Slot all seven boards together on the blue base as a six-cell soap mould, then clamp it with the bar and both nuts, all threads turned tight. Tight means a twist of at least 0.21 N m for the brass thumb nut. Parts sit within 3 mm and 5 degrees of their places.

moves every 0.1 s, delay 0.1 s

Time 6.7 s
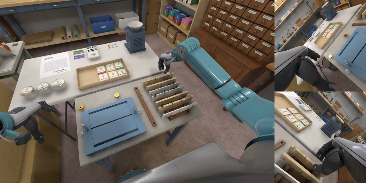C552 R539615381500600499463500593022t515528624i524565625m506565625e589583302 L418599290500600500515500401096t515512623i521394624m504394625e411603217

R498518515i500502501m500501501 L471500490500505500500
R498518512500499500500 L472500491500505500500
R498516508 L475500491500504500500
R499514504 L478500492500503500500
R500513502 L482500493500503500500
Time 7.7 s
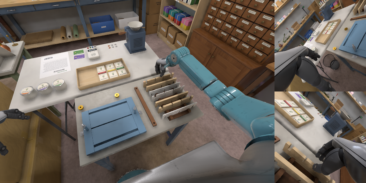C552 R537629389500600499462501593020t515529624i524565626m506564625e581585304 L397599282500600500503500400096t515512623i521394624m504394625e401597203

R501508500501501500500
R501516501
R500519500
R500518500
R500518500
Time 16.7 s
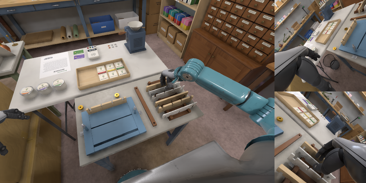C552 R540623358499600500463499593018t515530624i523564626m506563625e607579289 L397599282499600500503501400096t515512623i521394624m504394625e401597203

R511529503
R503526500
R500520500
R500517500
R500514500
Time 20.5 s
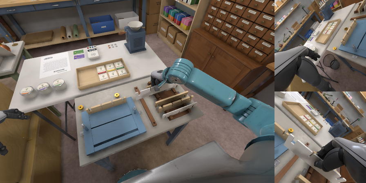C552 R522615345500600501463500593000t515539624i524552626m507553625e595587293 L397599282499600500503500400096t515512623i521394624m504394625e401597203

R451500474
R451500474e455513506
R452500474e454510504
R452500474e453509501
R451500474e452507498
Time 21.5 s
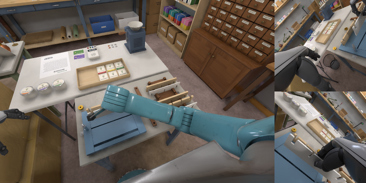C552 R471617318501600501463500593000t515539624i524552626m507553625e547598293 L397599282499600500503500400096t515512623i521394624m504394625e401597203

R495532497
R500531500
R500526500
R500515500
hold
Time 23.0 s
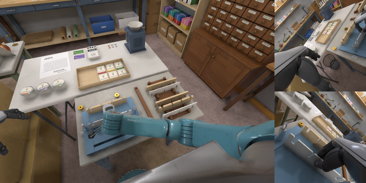C552 R467639316497600507466493594000t515539624i524552626m507553625e549603285 L397599282499600500503500400096t515512623i521394624m504394625e401597203

hold
hold
R501503500501500499500
hold
R500503500501500499500
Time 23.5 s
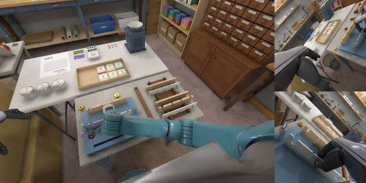C552 R467640316498600508466492594000t515539624i524552626m507553625e550603285 L397599282499600500503500400096t515512623i521394624m504394625e401597203

hold
hold
R500500500t502512496i498493497m499495497
Rt501504499i499498499m500498499
R500499500t500499500i500501500m500501500
R500495500t500499500i500501500m500501500
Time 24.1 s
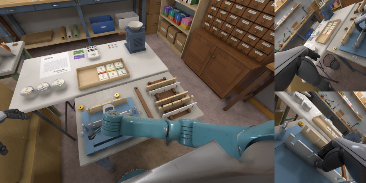C552 R467640316498600508466492594000t515539624i524552626m507554625e549603285 L397599282499600500503500400096t515512623i521394624m504394625e401597203

R500484500498500499500t500498500i500502500m500502500
R501473501496500499500t500498500i500502500m500502500
R509465503495500499500t500495500i500507500m500506500
R519464506494500499500t500492500i500510500m500509500
R533476510t500494500e524495512
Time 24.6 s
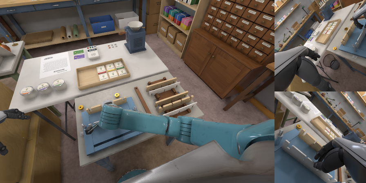C552 R469629316499600503466497594007t515535624i524557626m507557625e548602287 L397599282499600500503500400096t515512623i521394624m504394625e401597203

R544490512e540496509
R550498514499499500500
R551500514
R551500513
R551500513
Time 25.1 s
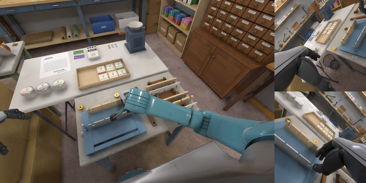C552 R491623322499600500465500594021t515529624i524565626m507565625e569599291 L397599282499600500503500400096t515512623i521394624m504394625e401597203

R551500514
R551501514500499499500e553477495
R550501514e553471494
R550500513e551467491
R551500513500500500500e549463489
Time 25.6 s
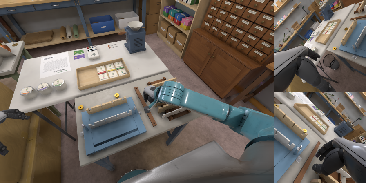C552 R519623330500600500464500593021t515529624i524565626m507565625e597589288 L397599282500600501503501400096t515512623i521394624m504394625e401597203

R551501514
R551501514500499500500
R550501513
R545506512
R537515511
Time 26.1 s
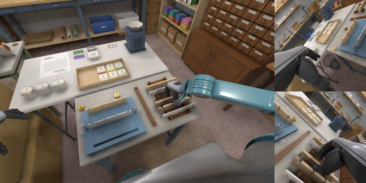C552 R546623337500600500463500593021t515529624i524565626m507565625e620565283 L397599282499600501503501400096t515512623i521394624m504394625e401597203

R523524507
R511529503
R503526500
R500520500
R499516500
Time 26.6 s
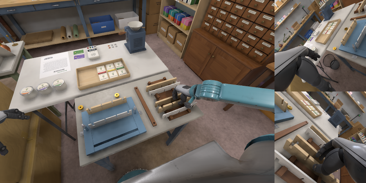C552 R557635340500600500463500593021t515529624i524565626m507565625e623561280 L397599282499600500503500400096t515512623i521394624m504394625e401597203

R500514500500499500500
R500508500
hold
hold
Rt500503500i500496499m500498500
Rt500505500i500494499m500496500
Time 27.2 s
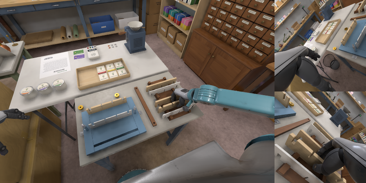C552 R557640340500600500462500593021t515529624i524565626m507564625e622565279 L397599282499600500503500400096t515512623i521394624m504394625e401597203

Ri500495500m500496500
Rt500504500i500496500m500495500
Rt500504500i500496500m500495500
Rt500504500i500495500m500495500
Rt500499500i500497500m500498500
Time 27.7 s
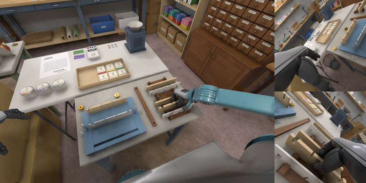C552 R557640340500600500462500593008t515534624i524558625m507558625e622566279 L397599282499600500503500400096t515512623i521394624m504394625e401597203

Rt501505498m499498499
Rt501512496i499497498m499496498
Rt502517494i499495497m499495497
Rt501515495
Ri498493498m500493497
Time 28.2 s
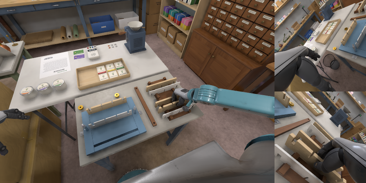C552 R557640340500600500463500593006t515536624i524557625m506557625e622566279 L397599282499600500503500400096t515512623i521394624m504394625e401597203

hold
hold
hold
R500493500
R500484500
R500474500
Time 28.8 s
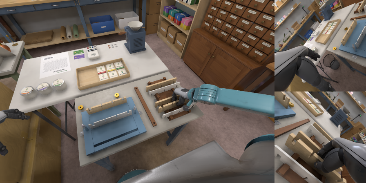C552 R557639340500600500462500593005t515537624i523557625m507557625e622565279 L397599282499600500503500400096t515512623i521394624m504394625e401597203

R499466499
R493460497
R484458495
R471466492
R459478488
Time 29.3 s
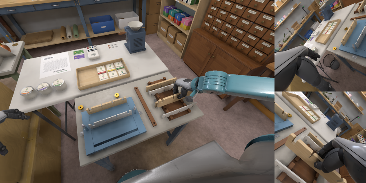C552 R552619339500600500463500593005t515537624i523557625m507557625e625553283 L397599282499600500503500400096t515512623i521394624m504394625e401597203

R452490486500500500500
R449497485
R448499483
R448499481
R450499478e449535514
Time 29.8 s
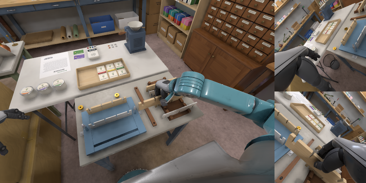C552 R526615330500600500463500593005t515537624i523557625m507557625e607580288 L397599282499600500503500400096t515512623i521394624m504394625e401597203

R451500475e449529511
R453500473
R455500471
R457500468
R458500466
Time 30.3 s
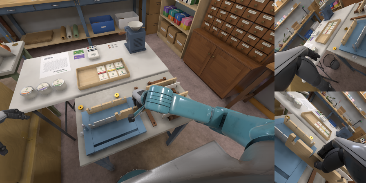C552 R501615316500600500463500593005t515537624i523557625m507557625e580596292 L397599282499600500503500400096t515512623i521394624m504394625e401597203

R459501466
R460503466e454508492
R464510469
R470519474
R480528482
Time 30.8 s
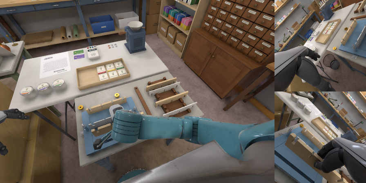C552 R480618298500600500463500593005t515537624i523557625m507557625e555602287 L397599282499600500503500400096t515512623i521394624m504394625e401597203

R489532490
R495531495
R499525498
R500514500
hold
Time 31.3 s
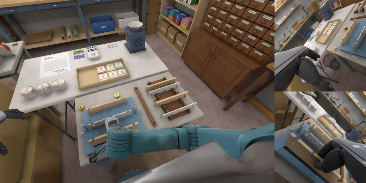C552 R475632294500600500463500593005t515537624i523557625m507557625e554606281 L397599282499600500503500400096t515512623i521394624m504394625e401597203

hold
R500500500
R500501500t501513496i499493497m499493496
R501506499502500501500e504499502
R501511499504499502500
R501511499
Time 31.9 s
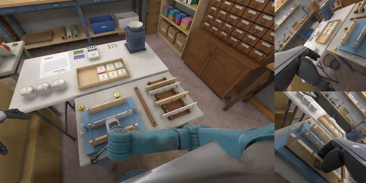C552 R476635294499600502462498593005t515536624i523556625m506556625e556606281 L397599282499600500503500400096t515512623i521394624m504394625e401597203

R500508499
R500507500
R500507500
hold
R500501500
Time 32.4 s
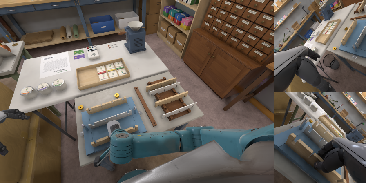C552 R476640294498600503462496592005t515536624i523556625m506556625e558606280 L397599282499600500503500400096t515512623i521394624m504394625e401597203

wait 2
Rt500507498i500497499m500497499
R500500500t500499500i500499500m500499500
R500499500i500501500m500501500
R500496500t500499500i500502500m500502500
R500485500t500499500i500503500m500502500
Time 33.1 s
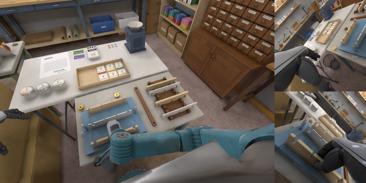C552 R476639294498600503462496592008t515534624i524557625m507557625e558606280 L397599282499600500503500400096t515512623i521394624m504394625e401597203

R501473502499500499500t500498500i500503500m500503500
R505465508498500498500t500495500i500505500m500505500
R512464516497500498500m500505500e499492517
R522476527i500503500e515490520
R530491536i500502500e531490518
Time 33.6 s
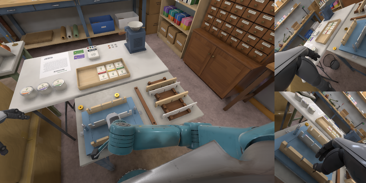C552 R477627296499600501462499592016t515531624i524562625m507562625e556604284 L397599282499600500503500400096t515512623i521394624m504394625e401597203

R533498541m500501500e538489515
R534500541e539487512
R534500541e538485510
R534500540e537483509
R533500540e535482508
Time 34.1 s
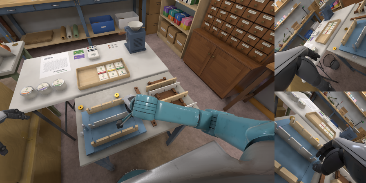C552 R495623318500600500462500592020t515529624i524565625m507565625e575597292 L397599282499600500503501400096t515512623i521394624m504394625e401597203

R533500541e532481506
R534500541500501500500e530480505
R534500540
R533500540
R533500541
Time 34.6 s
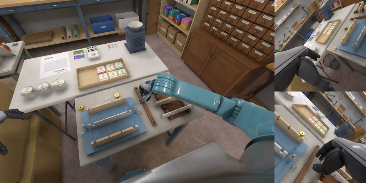C552 R513623340500600500462500593020t515529624i524565625m507565625e591587296 L397599282499600500503501400096t515512623i521394624m504394625e401597203

R534500541
R534500540
R533500541
R533500541
R534500540
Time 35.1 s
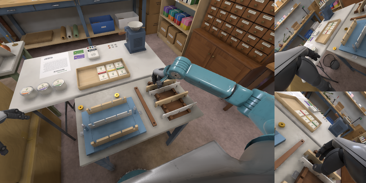C552 R531623362500600499462501593020t515529624i524565625m507565625e600579298 L397599282499600500503500400096t515512623i521394624m504394625e401597203

R532502538
R527511532
R520521524
R511528513
R503531505
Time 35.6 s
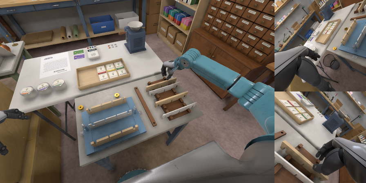C552 R546628381500600499462501593020t515529624i524565625m507565625e599576301 L397599282499600500503500400096t515512623i521394624m504394625e401597203

R500527500
R500520499
R500516500
R500514500
R500508500
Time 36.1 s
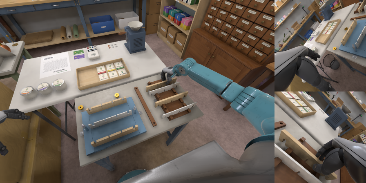C552 R547640382500600500462500593020t515529624i524565625m507565625e595580300 L397599282499600500503500400096t515512623i521394624m504394625e401597203

hold
hold
Rt501503500i500498500m500498500
Rt501505500i500496500m500495500
Ri500496500
Rt500504500i500495500m500495500
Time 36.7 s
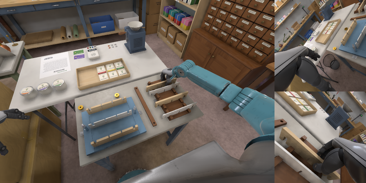C552 R547642382500600500462500593016t515532624i524563625m507563625e595581300 L397599282499600500503500400096t515512623i521394624m504394625e401597203

Rt500504500i500495500m500495500
Rt500504500i500495500m500495500
Rt500499500i500495500m500499500
Rt500503499i500499499m500499499
Rt501510497i499497498m499496498
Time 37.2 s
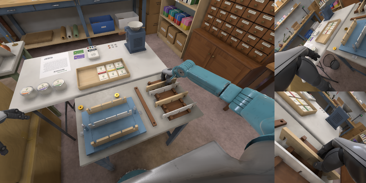C552 R547642382500600500462500593007t515534625i524557626m507557626e595581300 L397599282499600500503500400096t515512623i521394624m504394625e401597203

Rt501516495i499495498m499494497
Rt501516495i499494498m499493497
Ri499493498
Rm500492497
hold
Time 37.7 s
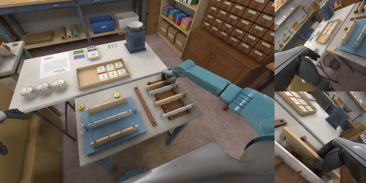C552 R547642382500600500462500593005t515537624i524557625m506557625e595581300 L397599282499600500503500400096t515512623i521394624m504394625e401597203

Ri498493497
R500499500
R500493500
R500484500e507492502
R500474500e510488503
R500466499
R496458497500499500500
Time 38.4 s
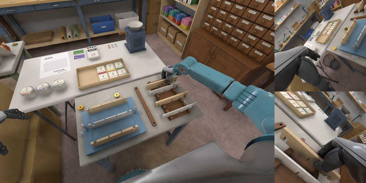C552 R547636382500600500462500593005t515537624i523557625m507557625e597578300 L397599282499600500503500400096t515512623i521394624m504394625e401597203

R489455493500496500500
R478462486500490500500
R467473479500485500500
R460487474500483501500
R457496472499482501500
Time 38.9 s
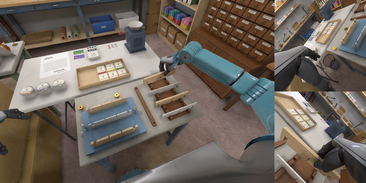C552 R538616376500600501451499587005t515537624i523557625m507557625e600572302 L397599282499600500503500400096t515512623i521394624m504394625e401597203

R457500471499481500500
R456499472500481500500
R456499472500481500500
R456500472500481500500
R457500471499481500500
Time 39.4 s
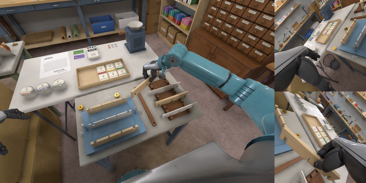C552 R515615361500600501424500565005t515537624i523557625m507557625e593576305 L397599282499600500503500400096t515512623i521394624m504394625e401597203

R457500471499481501500
R456500472500481501500
R456500472500481500500
R457500472500482500500
R457499472500482500500
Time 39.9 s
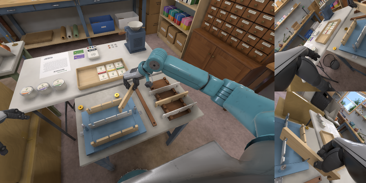C552 R491615345500600501406500534005t515537624i523557625m507557625e579580309 L397599282499600500503500400096t515512623i521394624m504394625e401597203

R457499472499481500500
R456500471499481500500
R456500471500481501500e463497505
R457499472500481501500
R457499472500482500500
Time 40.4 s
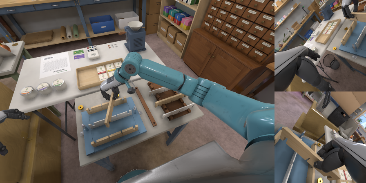C552 R468615329500600500400500500005t515537624i523557625m507557625e560580312 L397599282499600500503500400096t515512623i521394624m504394625e401597203

R457501472500482500500
R458504473500482501500
R463509475500484501500
R476516484500490500500
R489521492500495500500
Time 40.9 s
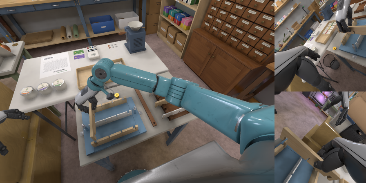C552 R446617315500600500406500467005t515537624i523557625m507557625e537578310 L397599282499600500503500400096t515512623i521394624m504394625e401597203

R497515498
hold
hold
hold
R500506500499499501500
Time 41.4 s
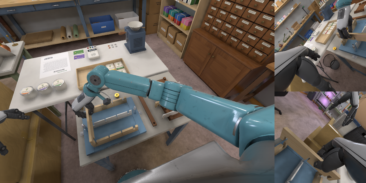C552 R443623313500600500407500463005t515537624i523557625m507557625e534580308 L397599282499600500503500400096t515512623i521394624m504394625e401597203

R500512499498498501500
R500515499499498501500
R500515499
R501515500
R501514500
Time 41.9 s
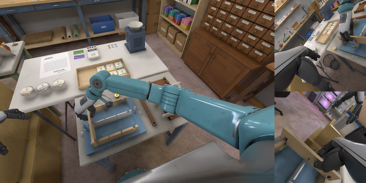C552 R443630312498600499408498461005t515537624i523557625m507556625e533582306 L397599282499600500503500400096t515512623i521394624m504394625e401597203

R500512500
R500509500
R500505500
hold
hold
